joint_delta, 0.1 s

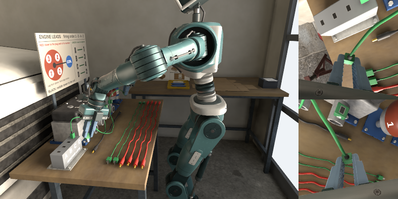R joints 65 38 -82 114 49 -96 36, 445 -155 161, 31 -17 -94, 56 -76 32, 17. L joints 82 66 -106 107 58 -64 14, 472 361 130, 30 16 -94, -56 -77 -31, 17. Torso joints 447. Base. Camera 117 1041 512, 13 -94 -31, -99 -13 -2

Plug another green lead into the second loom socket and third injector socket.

R485458517510454498600483 L483533518514475560569483
